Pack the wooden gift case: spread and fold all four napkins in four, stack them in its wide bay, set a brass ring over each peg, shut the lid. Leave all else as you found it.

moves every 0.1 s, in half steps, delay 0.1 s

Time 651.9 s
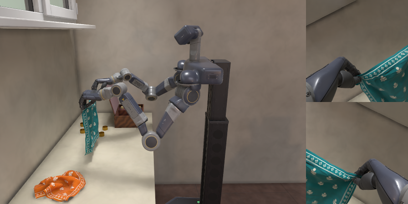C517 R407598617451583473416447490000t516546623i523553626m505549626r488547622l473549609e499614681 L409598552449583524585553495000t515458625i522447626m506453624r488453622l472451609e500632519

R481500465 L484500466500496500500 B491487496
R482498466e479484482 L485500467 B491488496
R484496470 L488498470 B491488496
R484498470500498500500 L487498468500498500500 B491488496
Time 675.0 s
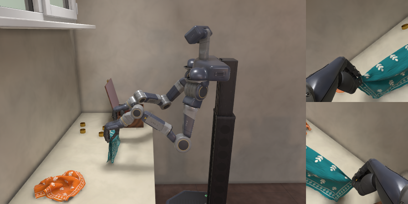C517 R437645620472596499404472499000t516535623i521547624m504542623r488547622l473549610e520630681 L437645553472596499596528501000t516465623i521453625m503455624r487453622l472451609e539648542

R469460501498498510500 L470460500500500509500e465484478
R467462502498500510500 L470462500500498509500
R466462500500500509500 L468462499498498510500
R466464500500498509500 L466462500498500510500
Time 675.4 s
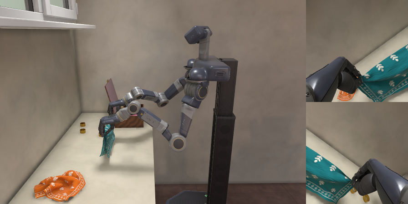C517 R429637620465594499406465499000t516535623i521547624m504542623r488547622l473549610e516625680 L430637553466594499594534502000t516465623i521453625m503455624r487453622l472451609e532644538

R469468501499498507500 L470468500500500509500
R471472502499500507500 L475474500501500506500
R479480502 L479480500500498504500
R488486502500500504500 L487486500500498504500
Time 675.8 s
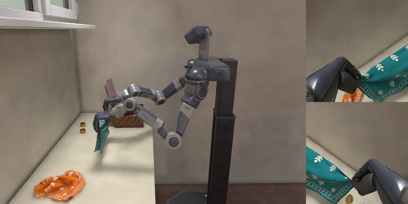C517 R421630620460592499408460498000t516535623i521547624m504542623r488547622l473549610e512622679 L423630553461592499592539502000t516465623i521453625m503455624r487453622l472451609e526641537

R494492501 L495492503
L501496502
R503498501
hold
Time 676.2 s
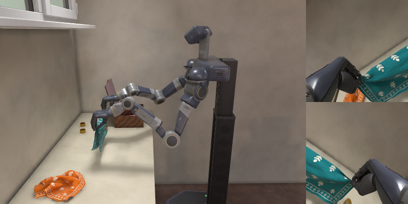C517 R420629620459591499409459498000t516535623i521547624m504542623r488547622l473549610e512621679 L421629553459591499591541503000t516465623i521453625m503455624r487453622l472451609e526641537

hold
hold
hold
L504498503
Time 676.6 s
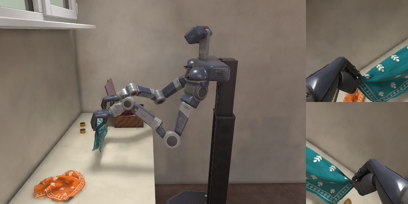C517 R420629620459591499409459498000t516535623i521547624m504542623r488547622l473549610e512621679 L421629553459591499591541503000t516465623i521453625m503455624r487453622l472451609e526641537

hold
hold
hold
R505504502 L507504501
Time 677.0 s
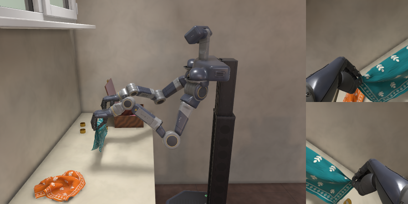C517 R420629620459591499409459498000t516535623i521547624m504542623r488547622l473549610e512621679 L421629553459591499591541503000t516465623i521453625m503455624r487453622l472451609e526641537

R510512502 L511512499
R517520502 L516520500
R522524502 L521524500
R529528503e517518511 L530526500
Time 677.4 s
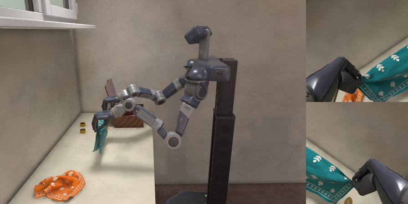C517 R422633620459591499409459498000t516535623i521547624m504542623r488547622l473549610e515624679 L424633553459591499591541503000t516465623i521453625m503455624r487453622l472451609e530643538

R537528501 L537526501
R541526501499500498500 L540524503499500498500
R542522502500500496500 L542522502
R542522502 L541522501501500497500
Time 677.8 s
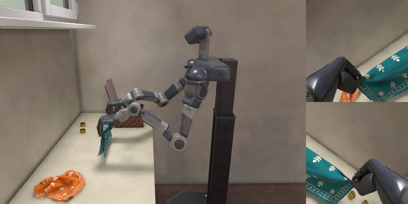C517 R429639620460592499408460498000t516535623i521547624m504542623r488547622l473549610e520629681 L431638553460592499592540503000t516465623i521453625m503455624r487453622l472451609e539648542

R542522502 L542522502
R542524502 L542522502
R542522502501500497500 L542522502499500498500
R541522501 L542522502
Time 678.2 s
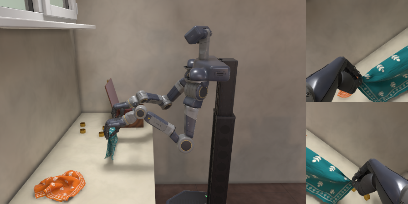C517 R438644620461592499408461498000t516535623i521547625m504542623r488547622l473549610e527635682 L440644553461592499592539503000t516465623i521453625m503455624r487453622l472451609e549651548

R541522501499500498500e528518505 L541524501499500498500
R541524501499500498500 L541524501501500497500
R539526502501500497500 L539524502501500497500
R538528503501500497500 L538528500500500496500
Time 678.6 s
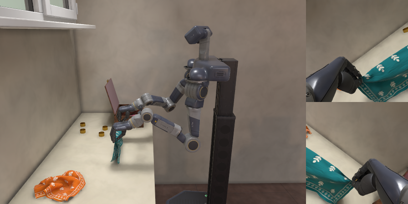C517 R447649621462593499407462498000t516535623i521547625m504542623r488547622l473549610e534640683 L449649553462593499593538503000t516465623i521453625m503455624r487453622l472451609e559653555

R537528501501500497500 L537528501
R537530501501500497500 L537530501499500498500
R537530501500500496500 L537530501501500497500
R535532502 L535530502500500496500
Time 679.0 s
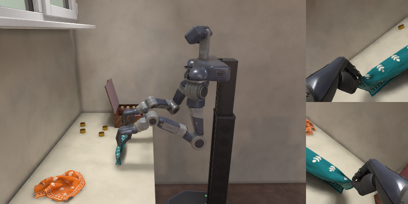C517 R455656621465594499407465498000t516535623i521547625m504542623r488547622l473549610e542644682 L456656553464593499593536503000t516465623i521453625m503455624r487453622l472451609e569652563

R534532500501500497500e539514497 L534532500500500496500
R534532500500500496500e538514498 L534532500500500496500
R532534501500500496500e540514494 L532534501500500496500
R533534503500500496500 L532534501500500496500
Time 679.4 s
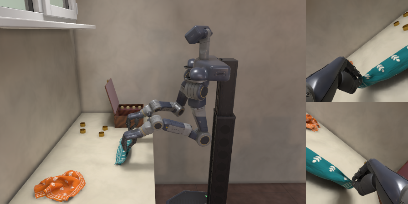C517 R462663621467595499406467498000t516535623i521547625m504542623r488547622l473549610e552648681 L464663554468595499595532503000t516465623i521453625m503455624r487453622l472451609e576650571

R532534501500500496500 L532534501500500496500e526486536
R534534500501500493500 L532532501500500496500
R532532501 L532532501500500496500
R530528502500500496500 L530528502502500495500
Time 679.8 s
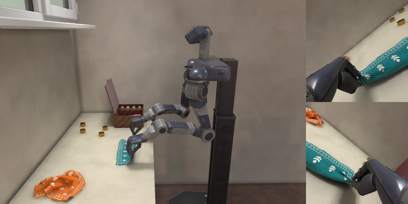C517 R469671621471596499404471498000t516535623i521547625m504542623r488547622l473549610e563651677 L470670554471596499596529503000t516465623i521453625m503455624r487453622l472451609e582647578

R528524501500500496500e550508471 L528524501500500496500
R522516499e532504483 L521518500500500496500
R515512499501500497500 L516512500
L509506500
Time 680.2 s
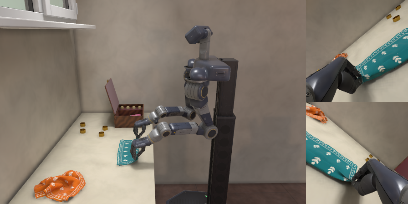C517 R474675621473596499404473498000t516535623i521547625m504542623r488547622l473549610e570652673 L476675554474597499597526503000t516465623i521453625m503455624r487453622l472451609e585645581

hold
hold
R503498501
hold
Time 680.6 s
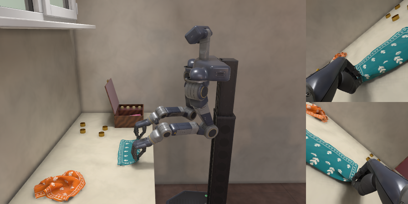C517 R475676621474597499403474498000t516535623i521547625m504542623r488547622l473549610e570652674 L476676554474597499597526503000t516465623i521453625m503455624r487453622l472451609e586645581

hold
hold
Le503502489
Le508504477
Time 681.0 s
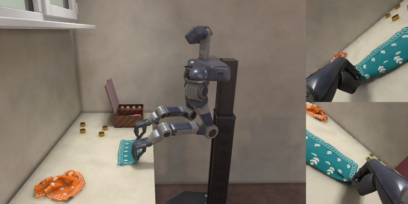C517 R475676621474597499403474498000t516535623i521547625m504542623r488547622l473549610e570652674 L476676554474597499597526503000t516465623i521453625m503455624r487453622l472451609e586645580

Le510504472
Le508504473
Le506502474
R504500500
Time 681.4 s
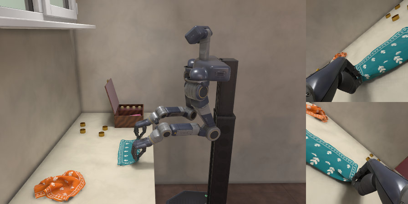C517 R475676621474597499403474498000t516535623i521547625m504542623r488547622l473549610e570652674 L476676554474597499597526503000t516465623i521453625m503455624r487453622l472451609e588646574

R505502502 L504500500e507500487
R507502501 L509502500e511498492
R512502501499500503500 L512502501
R513502500 L514504501499500503500
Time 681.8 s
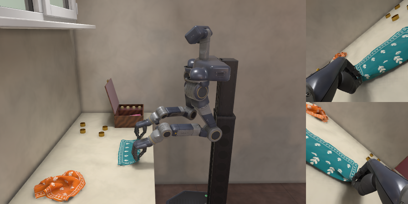C517 R476676621473596499404473498000t516535623i521547625m504542623r488547622l473549610e570652677 L478676554474597499597526503000t516465623i521453625m503455624r487453622l472451609e590645573

R514504501 L514504501
R516504500499500503500 L516502500499500503500e522492495
R519504501 L517502498500500504500e524490489
R516502500502500504500 L516502500e524488494
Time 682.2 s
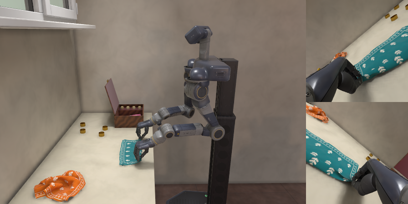C517 R479678621472596499404472498000t516535623i521547625m504542623r488547622l473549610e567650684 L480677554472596499596528503000t516465623i521453625m503455624r487453622l472451609e595643572

R513502500500500504500 L513502500500500504500e518490500
R512502501 L512502501e515492499
R510500502499500503500 L510502502499500503500e513494495
Le510496493
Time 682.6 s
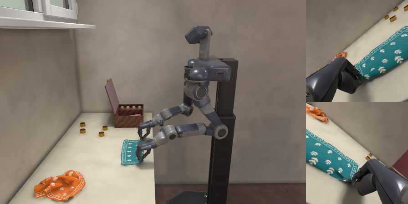C517 R481678621469595499405469498000t516535623i521547625m504542623r488547622l473549610e566649688 L483678554469595499595531502000t516465623i521453625m503455624r487453622l472451609e598641572

hold
R502500499
L502500499
hold
Rm501494497
Rt502526488i499487493m501501499r499505501l498505500 Lt503475489i498513494m501502498r500495500l499495501
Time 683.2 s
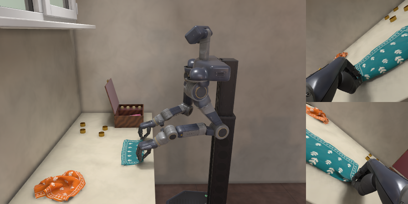C517 R481678621469595499405469498000t516535623i521547625m504542623r488547622l473549610e566649688 L483678554469595499595531502000t516465623i521453625m503455624r487453622l472451609e598641571

Rt500506497i500508501m500516502r499517502l497514501 Lt501494498i500491501m500488501r499484501l498487501
Rt499490501i501519501m499526502r500520500l498522501 Lt500511502i500480502m500479502r499480501l499479501
Rt499485502i502522500m499525502r500519499l501519500 Lt500515502i500477500m500476501r500482500l501481499
Rt499482503i501519500r501511499l502511499 Lt499518502i500482499m501483500r501489499
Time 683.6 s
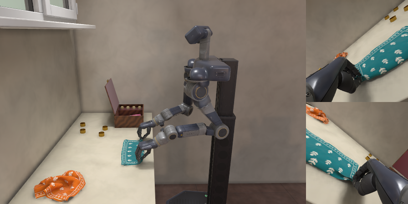C517 R481678621469595499405469498011t516534622i521558625m504561625r487564623l470566611e566649688 L483678554469595499595531502011t516466623i521441626m503440626r486437623l471435611e598641571

Rt500492501i500509500l502505499 Lt499508500i500492499r501494499l502494499
Lt500502500m500498500
hold
Ri500499500 Ll500499500
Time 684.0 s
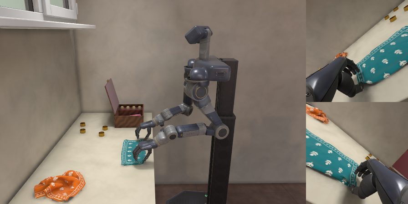C517 R481678621469595499405469498034t515522624i521571625m504571625r488571622l473574610e566649688 L483678554469595499595531502035t515478624i521428625m504429625r487428622l473426609e598641571

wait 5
R504496503 L503496496
R504494507 L505494493
R506488511501500497500 L506488490502500499500
R508482514 L508484489501500497500
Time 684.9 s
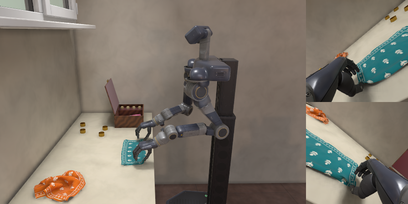C517 R482677623470595499405470498034t515522624i521571625m504571625r488571622l473574610e566648689 L483677553469595499595531502035t515478624i521428625m504429625r487428622l473426609e599641571

R503476514500498496500 L506478486500502496500
R499474514501496493500 L501472486501504493500
R497474511501492493500 L498472488501506493500
R497474506500490496500 L497474490499510494500
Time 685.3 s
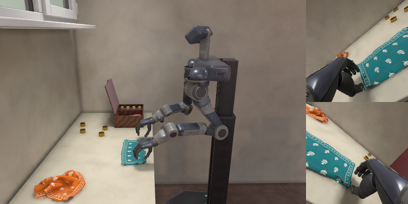C517 R482672626474596499404474496034t515522624i521571625m504571625r488571622l473574610e565647691 L484672550473596500596527501035t515478624i521428625m504429625r487428622l473426609e595643570

R494476506500490496500 L498476492499510494500
R494478506502490495500e498504492 L498478496500510496500
R493482504500492496500 L499482498500510496500
R494484501501492497500 L497484499501508497500
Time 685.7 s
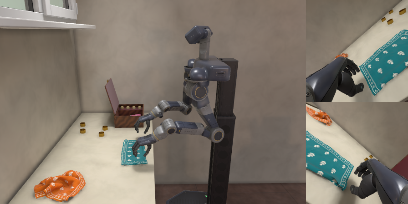C517 R480668627478597497403478488034t515522624i521571625m504571625r488571622l473574610e564648690 L483667549477597501597523493035t515478624i521428625m504429625r487428622l473426609e589647568

R496488500501494497500 L497488499501506497500
R497492499499496498500 L499492498499504498500
hold
L502498499500502500500
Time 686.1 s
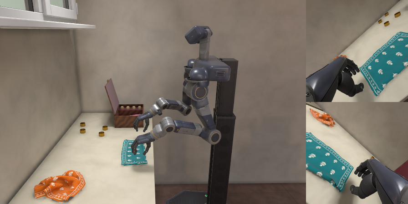C517 R479666627480598496403479485034t515522624i521571625m504571625r488571622l473574610e563648690 L482665549479598502597521489035t515478624i521428625m504429625r487428622l473426609e586648567

R501498502
hold
hold
R502500499
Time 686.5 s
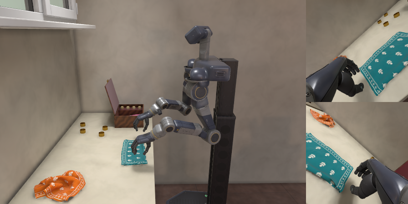C517 R479665627480598496403479485034t515522624i521571625m504571625r488571622l473574610e563648690 L482665549479598502597521488035t515478624i521428625m504429625r487428622l473426609e585648567

L500500500
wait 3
R501498497500496500500t500492500i500508500m500508500r500509499l500508500 L501498502500502500500t500508500i500492500m500492500r500492500l500492500
R497496495502492499500t500484500i500517500m500516500r500517499l500517499 L502496504499506498500t500513500i500487500m500487500r500487500l500487500
R492494493502488499500t500484500i500517500m500517500r500517500l500514499 L502494508499512498500
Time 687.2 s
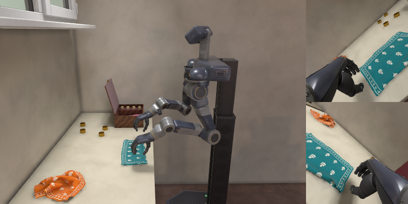C517 R479665626480598496404479483042t515518624i521575626m504575625r488576622l472578610e562647690 L482665549480598502597521487042t515481624i521425625m504425626r487424622l473422610e584648566

R490494490501484497500t500489500m500511500 L502492512501516497500
R488492486500480496500r500504500 L500492513500520496500
R486492482501476497500 L501492515498522496500
R486492482501476497500 L502494517498522496500
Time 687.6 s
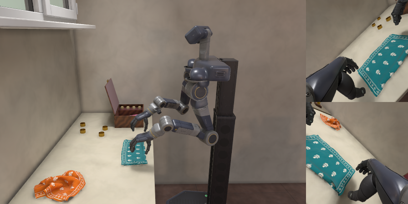C517 R476664624483598494406482470069t515505624i521589625m504589625r488590622l472589609e554645693 L482664552482598504595518475060t515491624i521416625m504416625r487415622l473413609e580650565

R486492482501476497500 L502494517500522496500
R486494482501476497500 L502494517500522496500
R487496480503476496500 L500494518498522496500
R487496480503478496500 L500496518498522496500
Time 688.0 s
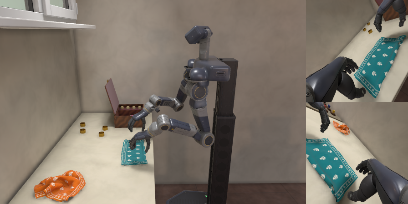C517 R473663620487599493413485453070t515504624i521589625m504589625r488590622l472589609e545640697 L482663556486599506590515459060t515491624i521416625m504416625r487415622l473413609e574651563

R487496480501478497500 L501496520498524496500
R488496482501476497500 L503498519498524496500
R488496482501476497500 L503498519499522498500
R489498479502476499500 L501498520499522498500
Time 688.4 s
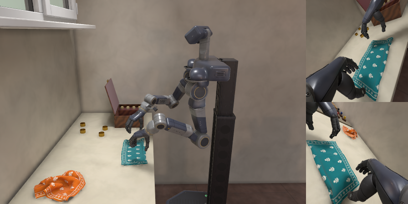C517 R470662615491599492423488438070t515504624i521589625m504589625r488590622l472589609e536634699 L482662560490599506582512444060t515491624i521416625m504416625r487415622l473413609e569652562

R489498479502476499500 L502498521498522496500
R489498479503478496500 L502498521498522496500
R490498478501478497500 L502498521499522498500
R490500478502476499500 L502498521497524499500
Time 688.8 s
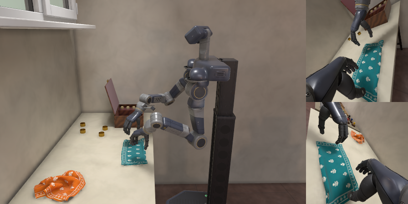C517 R467662610494600493436491423070t515504624i521589625m504589625r488590622l472589609e528628698 L483662565493600507570509429060t515491624i521416625m504416625r487415622l473413609e564653561

R490500478502476499500 L502500521497524499500
R489500476502476499500 L502502521499522498500
R489502476502476499500 L502502521498522496500
R492502477502478499500e468476483 L501504522496522497500
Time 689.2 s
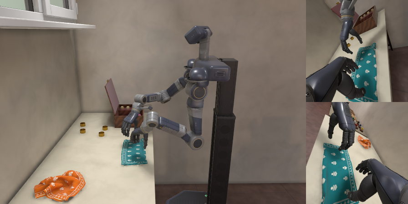C517 R464663604497600494452493413070t515504624i521589625m504589625r488590622l472589609e521624695 L483663570496600506556507418060t515491624i521416625m504416625r487415622l473413609e559653560

R492504477502478499500 L502506524497522499500
R491508475502476499500 L504506525497522499500
R493508474502476499500 L504508525497522499500
R493510474503476501500 L502510524497522499500
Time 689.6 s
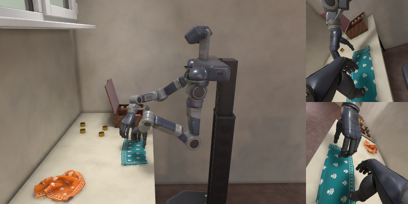C517 R462664600498600495466494406070t515504624i521589625m504589625r488590622l472589609e515620689 L483664574498600504544505410060t515491624i521416625m504416625r487415622l473413609e556653559

R493510474503476501500 L502510524499522498500
R493512474502476499500 L503512526499524498500
R493512474502478499500 L503512526498524501500
R495512473503478501500 L503512528498522501500
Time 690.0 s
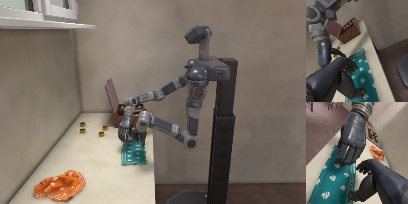C517 R460667594500600496483496401070t515504624i521589625m504589625r488590622l472589609e510618681 L483667580499600503527503404060t515491624i521416625m504416625r487415622l473413609e553653559

R494512472503476501500 L505512527497522499500
R494514476503478501500 L503512523497520499500
R496510480501482502500 L502512521500516500500
R499508485500486500500 L502508517500512500500
